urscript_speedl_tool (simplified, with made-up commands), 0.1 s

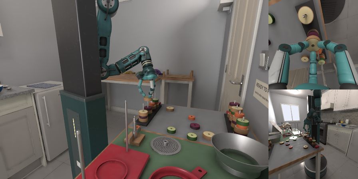R 77 232 793, 0 100 0, -31 0 95, 26, tips 0 -21 151, 19 11 151, -18 10 151. Base. Camera 1231, 0 25 97, 100 2 0

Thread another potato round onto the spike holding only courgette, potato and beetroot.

speedl(in_tool([-0.001, 0.000, 0.093, 0.00, 0.00, 0.00]), a=5)
rq_move(214)
set_thumb([0.000, 0.036, -0.009])
set_index([-0.047, -0.035, -0.018])
set_middle([0.044, -0.034, -0.018])
set_base([0.000, 0.000, 0.00])
